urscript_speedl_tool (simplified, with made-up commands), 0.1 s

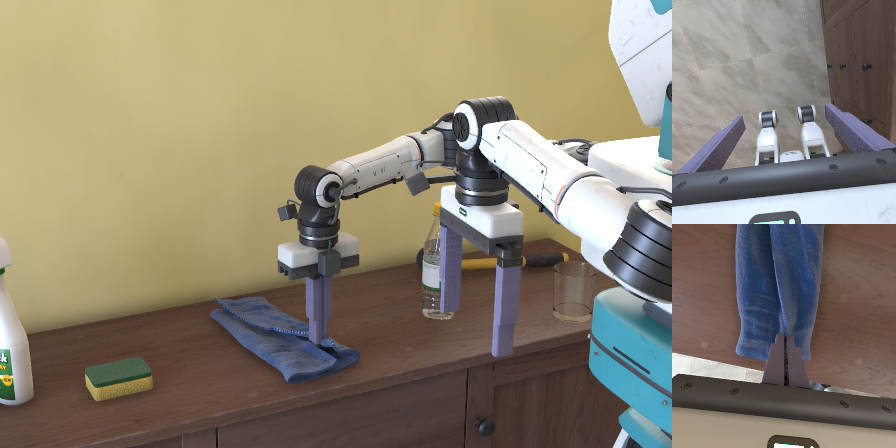R -28 784 1651, 0 100 -1, 86 1 52, 2. L 176 578 1250, 0 100 0, -36 0 93, 128. Camera 835, 0 34 94, 100 0 0

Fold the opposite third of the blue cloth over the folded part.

right: speedl(in_tool([-0.003, -0.014, -0.027, 0.00, 0.00, 0.00]), a=5)
right: rq_move(255)
left: speedl(in_tool([0.000, 0.000, 0.000, 0.00, 0.00, 0.00]), a=5)
left: rq_move(0)
